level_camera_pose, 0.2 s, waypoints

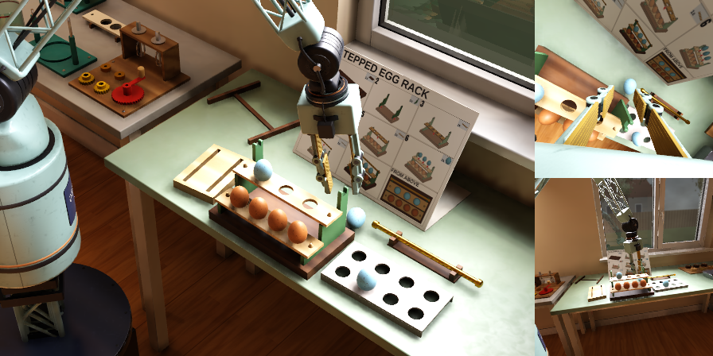R 174 1263 1472, 18 98 -2, 95 -18 -24, 50. Base. Camera 1390, 0 65 76, 100 -1 0
R543816618518598498595482476050 B500500500

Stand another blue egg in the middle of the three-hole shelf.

R550823616520598507594482471050
